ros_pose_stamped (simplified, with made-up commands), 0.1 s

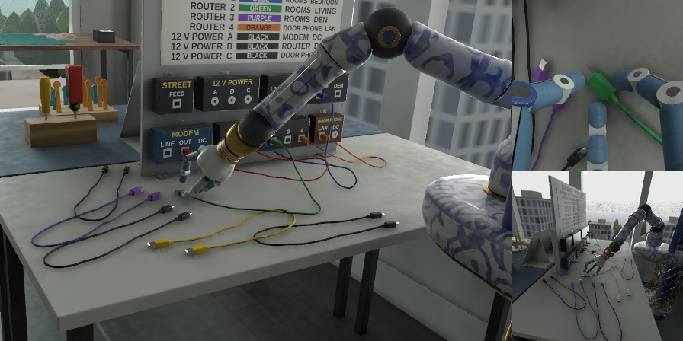R 519 554 828, 60 36 -71, -60 -39 -70, 29, tips 0 -22 147, 20 11 146, -20 11 147. Base. Camera -709 979 1315, 85 -41 -32, -41 -91 7
pose: {position: {x: 0.5193, y: 0.5537, z: 0.8284}, orientation: {x: -0.812, y: 0.445, z: -0.190, w: 0.327}}
gripper: {position: 0.0293}
thumb: {thumb_x: 0.0000, thumb_y: -0.0223, thumb_z: 0.1466}
index: {index_x: 0.0201, index_y: 0.0112, index_z: 0.1464}
middle: {middle_x: -0.0197, middle_y: 0.0113, middle_z: 0.1466}
base: {forward: 0.0000, left: 0.0000, turn_left: 0.000}

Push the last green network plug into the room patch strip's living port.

pose: {position: {x: 0.5197, y: 0.5559, z: 0.8211}, orientation: {x: -0.811, y: 0.445, z: -0.190, w: 0.329}}
gripper: {position: 0.0291}
thumb: {thumb_x: 0.0000, thumb_y: -0.0219, thumb_z: 0.1458}
index: {index_x: 0.0202, index_y: 0.0112, index_z: 0.1464}
middle: {middle_x: -0.0199, middle_y: 0.0113, middle_z: 0.1471}
base: {forward: 0.0001, left: 0.0001, turn_left: -0.001}
